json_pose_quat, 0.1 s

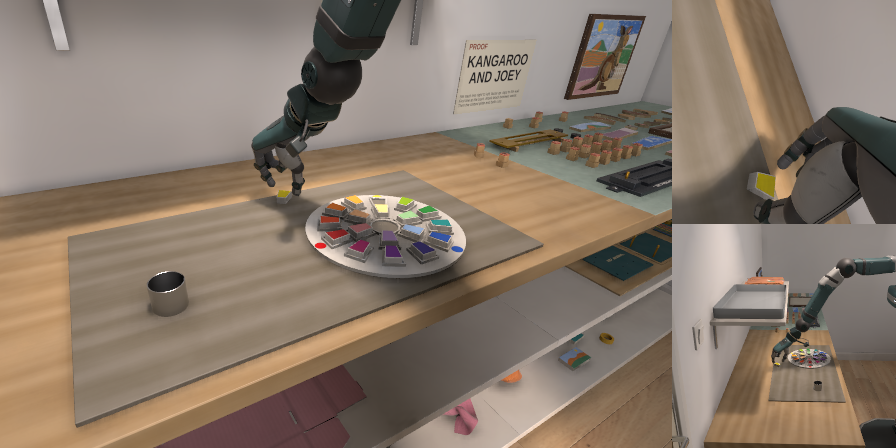R 731 90 39, 16 -23 -96, 89 46 3, 24, tips 15 20 124, 16 74 125, 6 44 74. Base. Camera 134 352 318, 74 -46 -48, -51 -86 4
{"arm": {"position": [0.731, 0.090, 0.039], "rotation": [0.129, 0.517, 0.844, -0.060], "gripper": 0.024, "thumb": [0.015, 0.020, 0.124], "index": [0.016, 0.074, 0.125], "middle": [0.006, 0.044, 0.074]}, "base": [0.000, 0.000, 0.000]}

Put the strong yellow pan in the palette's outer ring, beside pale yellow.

{"arm": {"position": [0.729, 0.090, 0.041], "rotation": [0.023, 0.651, 0.759, 0.002], "thumb": [0.015, 0.019, 0.124]}}
